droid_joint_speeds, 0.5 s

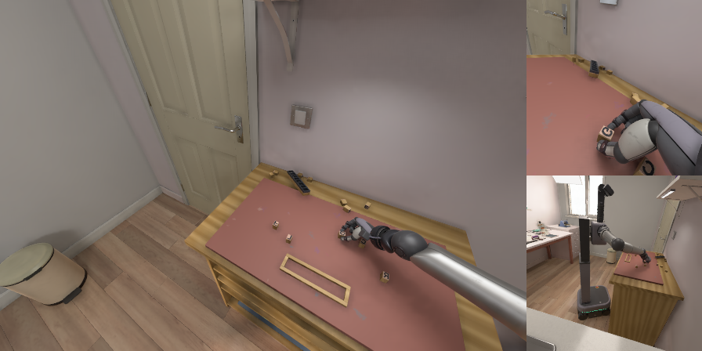R joints 118 89 43 112 -104 -24 56, 487 -274 887, 14 52 -84, 97 -26 0, 11, tips 13 22 104, 13 54 105, 6 37 56, -9 35 50. Torso joints 759. Base. Head 0 40. Camera 135 -3 1442, 77 0 -64, 0 -100 0

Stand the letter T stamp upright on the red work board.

[0.09, 0.07, 0.08, 0.05, 0.08, -0.17, -0.06, 0.61, 0.000, -0.017, 0.000, 0.000, 0.022, 0.000, 0.000, 0.000, 0.009, 0.000, -0.002, 0.011, 0.000, 0.000, 0.000, 0.000, 0.00, 0.00]
